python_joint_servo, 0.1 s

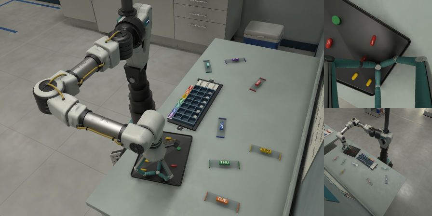R joints 88 107 -92 102 -90 81 -97, 323 -577 832, 0 0 -100, 4 -100 0, 14, tips 0 -13 166, 12 6 167, -12 6 167. Torso joints 283. Base. Camera 588 -1121 1744, -28 68 -68, 95 32 -7
arm.servo_j([1.545, 1.863, -1.600, 1.787, -1.570, 1.419, -1.685])
arm.gripper.move(0.014)
arm.move_thumb(0.000, -0.013, 0.166)
arm.move_index(0.012, 0.006, 0.167)
arm.move_middle(-0.012, 0.006, 0.167)
torso.move(0.283)
base.move(0.000, 0.000, 0.000)

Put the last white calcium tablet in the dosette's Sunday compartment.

arm.servo_j([1.548, 1.865, -1.577, 1.795, -1.567, 1.447, -1.679])
arm.gripper.move(0.010)
arm.move_thumb(0.000, -0.012, 0.166)
arm.move_index(0.009, 0.005, 0.166)
arm.move_middle(-0.009, 0.005, 0.166)
